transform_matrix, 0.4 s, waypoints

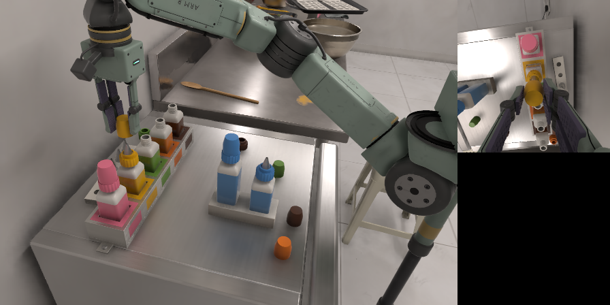R 780 102 206, -1 0 -100, 99 -12 -1, 30. Base. Camera 466 581 538, 19 -79 -58, -96 -26 5
matrix: 0.117 0.993 -0.007 0.780 0.993 -0.117 0.000 0.102 -0.001 -0.006 -1.000 0.206; gripper: 0.030
base: 0.000 0.000 0.000

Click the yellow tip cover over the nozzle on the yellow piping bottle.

matrix: 0.114 0.993 -0.003 0.781 0.993 -0.114 0.000 0.104 -0.001 -0.003 -1.000 0.204; gripper: 0.000
base: 0.000 0.001 0.000
